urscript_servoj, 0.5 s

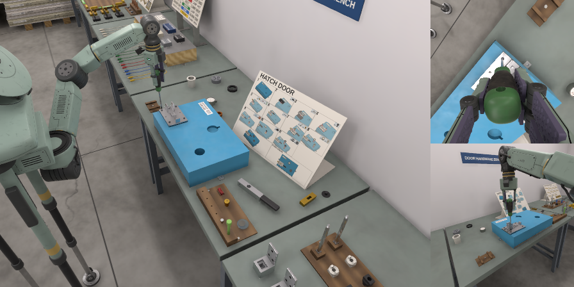R joints -72 119 79 69 65 109 -136, 695 289 271, 0 -1 -100, 75 66 0, 31. Torso joints 607. Base. Camera 349 -979 1042, 33 67 -67, 89 -45 0
servoj([-1.2486, 2.0743, 1.3800, 1.2061, 1.1381, 1.9014, -2.3692])
rq_move(190)
set_torso([0.607])
set_base([0.000, 0.000, 0.0000])

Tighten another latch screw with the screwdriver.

servoj([-1.2526, 2.0694, 1.3867, 1.2255, 1.1422, 1.8892, -2.4018])
rq_move(253)
set_base([0.000, 0.000, 0.0001])
